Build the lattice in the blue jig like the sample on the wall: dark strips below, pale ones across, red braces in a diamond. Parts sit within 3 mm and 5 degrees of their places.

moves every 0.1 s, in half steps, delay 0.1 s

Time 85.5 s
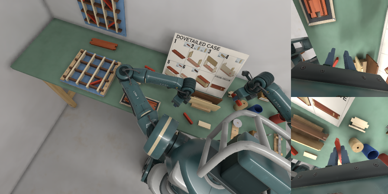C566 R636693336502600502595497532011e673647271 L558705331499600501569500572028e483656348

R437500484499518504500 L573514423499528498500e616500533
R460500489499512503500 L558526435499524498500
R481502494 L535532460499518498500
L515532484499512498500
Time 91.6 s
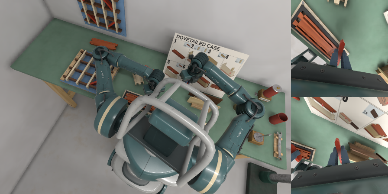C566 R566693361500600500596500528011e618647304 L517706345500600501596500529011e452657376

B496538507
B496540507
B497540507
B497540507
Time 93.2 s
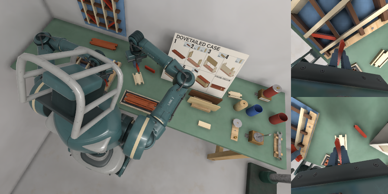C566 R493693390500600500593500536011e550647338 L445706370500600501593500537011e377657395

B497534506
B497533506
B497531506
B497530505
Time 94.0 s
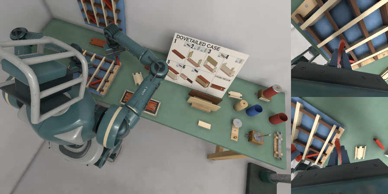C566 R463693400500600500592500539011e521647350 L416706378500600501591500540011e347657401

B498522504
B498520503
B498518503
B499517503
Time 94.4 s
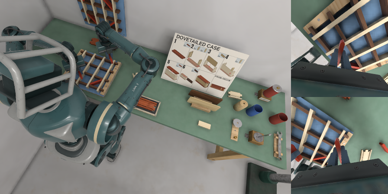C566 R453693403500600500591500540011e511647354 L406706381500600501591500541011e336657403

B499515503
B499513502
B499511502
B499509502
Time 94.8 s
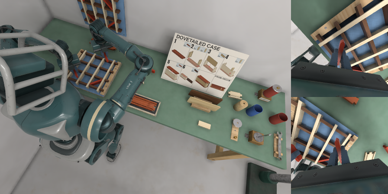C566 R446693405500600500591500541011e504647357 L400706383500600501591500542011e329657404

B499506501
B500504501
B500502500
hold
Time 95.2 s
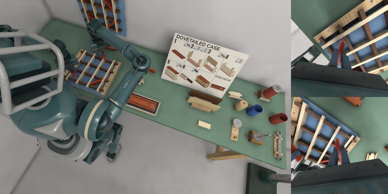C566 R444693406500600500591500541011e501647358 L397706383500600501591500542011e326657404

hold
hold
hold
R500514500
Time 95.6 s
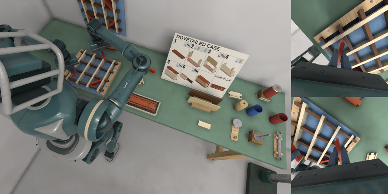C566 R444693406500600500591500541011e501647358 L397706383500600501591500542011e326657404

R502528499
R502546499
R500558500
R500560500
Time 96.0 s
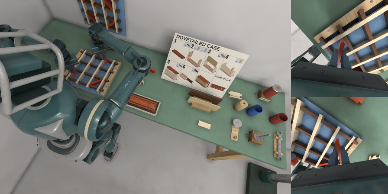C566 R444701405500600500591500541011e502650358 L397706383500600501591500542011e326657404

R500552500
R501536502
R500522500
hold
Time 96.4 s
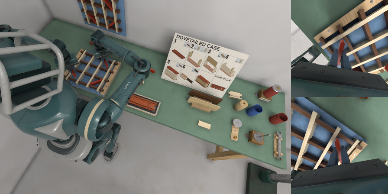C566 R444711405500600500591500541011e502656358 L397706383500600501591500542011e326657404

R500502500
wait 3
R501502502
R501504502503500501500
R500508500
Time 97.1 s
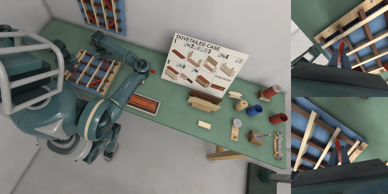C566 R444712406500600500591500541011e502656358 L397706383500600501591500542011e326657404

R500512500500500500500
R500512500
R500512500
R500510500
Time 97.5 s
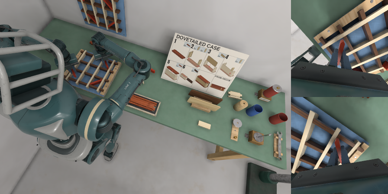C566 R444714406499600501591500541011e502657358 L397706383500600501591500542011e326657404

R500510500
R500512500
R500512500
R500512500
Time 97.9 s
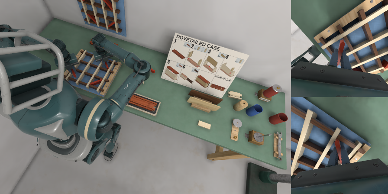C566 R444717406500600501591500542011e502659358 L397706383500600501591500542011e326657404

R500512500
R500510500
R500506500
hold
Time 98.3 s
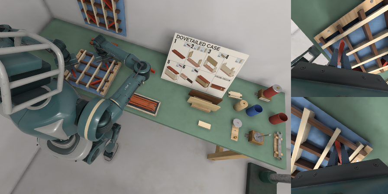C566 R444719406500600501591500542011e502660358 L397706383500600501591500542011e326657404

hold
R500500500500500500510 L500510500
R500498500500500500505 L502520499
R500496500 L503522501
R500490500 L500516500
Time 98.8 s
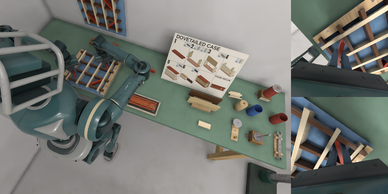C566 R444719406500600501591500542019e502660358 L397708383500600501591500542011e326658405

R502466499 L500508500
R510444499500498500500
R549446495500488500500
R591462493500480500512 L500500500
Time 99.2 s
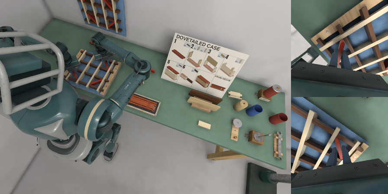C566 R446710405500600501590500543016e505655355 L397711383500600501591500542011e326659404

R612480494500476500500
R617490495500476500500
R614496493500476500500
R616498493500476500500
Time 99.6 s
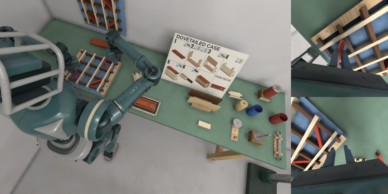C566 R467706404499600501583500556028e516654346 L397711383500600501591500542011e326659404

R616500493499476498500
R616502493499476498500
R614506493500476500500
R612512494500476500500
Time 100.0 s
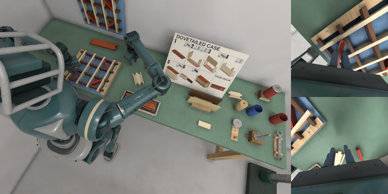C566 R493706402500600501571500570028e525655334 L397711383500600501591500542011e326659404

R602518495499478498500
R583524496499480498500e513504478
R554528498500486500500e507504489
R529526498500492500500
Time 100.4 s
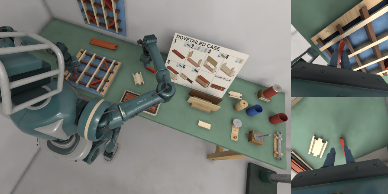C566 R515710401500600500558500581028e530656327 L397711383500600501591500542011e326659404

R511516500500496500500
hold
hold
hold
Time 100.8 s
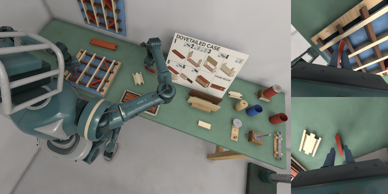C566 R519714401499600500555500583028e530657327 L397711383500600501591500542011e326659404

hold
hold
L498502501
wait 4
L502500499499500498500
L502502499
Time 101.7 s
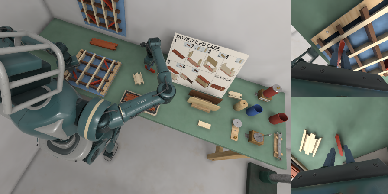C566 R519713401499600500555500583028e530657327 L397711383500600501591500542011e325660404

L502506499
L500510500
L500512500
L500512500
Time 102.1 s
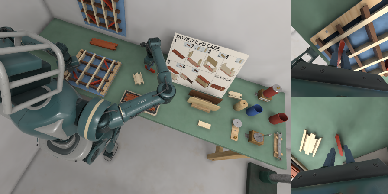C566 R519713401499600500555500583028e530657327 L397712383500600500591499542011e325661404

L500512500
L500512500
L500512500
L500510500
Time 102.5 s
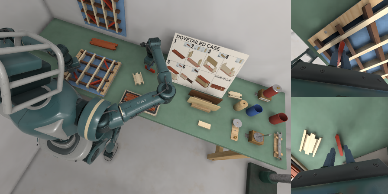C566 R519714401499600500555500583028e530657327 L397715383500600500591500542011e325662404

L500510500
L500512500
L500512500
hold
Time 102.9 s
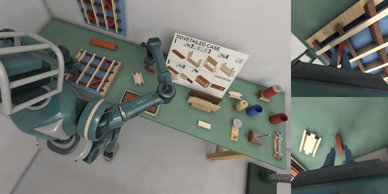C566 R519714401499600500555500583028e530657327 L397717383500600500591500542011e325663404

L500504500
hold
hold
R500512500 L500502500500500500510
R500526500 L498498501500500500509
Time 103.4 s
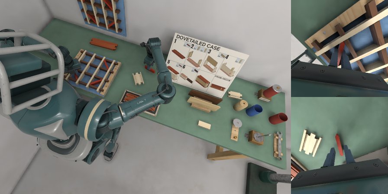C566 R519714401499600500555500583028e530658327 L397718383500600500591500542011e325663404

R500534500 L498496501
R500534500 L501490502
R500524500 L500466500
R501514502500500500472 L496438506
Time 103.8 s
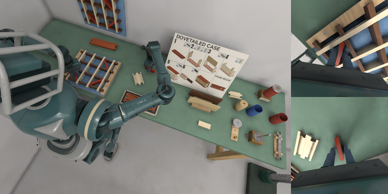C566 R519721401499600500555500583028e530661327 L397714383500600500591500542020e325662404

R500506500 L478426533
R500504500 L460434565500500500508
L444452588
R500502500 L437472597
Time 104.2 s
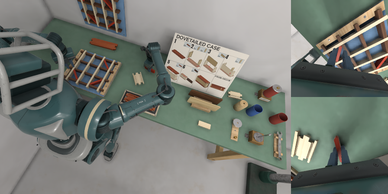C566 R519722401499600500555500583011e530661327 L391701393501600500591499542024e318656401

L434488602
R500500500 L432494603e457494469
R500496500 L434498602
R500486500 L434500602
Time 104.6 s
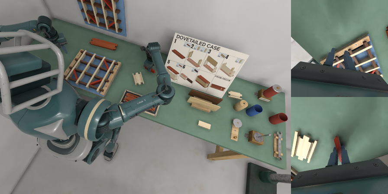C566 R519722401499600500555500583011e530661327 L376698415501600500591500542028e306655394

R500470500 L433502604
R494456500500498500500 L434502602
R470448504500490500500 L441502591
R441448508500480500500 L449502578
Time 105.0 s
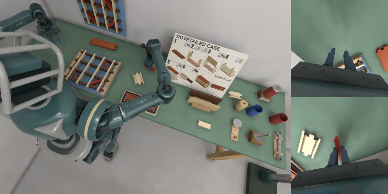C566 R516713401499600500553500585011e530658327 L360698439501600499591500543028e303656392

R411460512499472498500 L463502558
R391476515499470498500 L477502538
R383488516500470500500 L490500520
R381492517501470502500 L498500507
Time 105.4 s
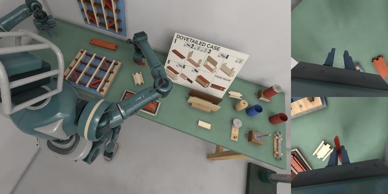C566 R497707404500600500536500593011e526655333 L354698448500600500591500542028e305656393

R383496518500470500500e456490556
R381500517500468500500 Le499494498
R379500518500468500500
R379500518501468502500
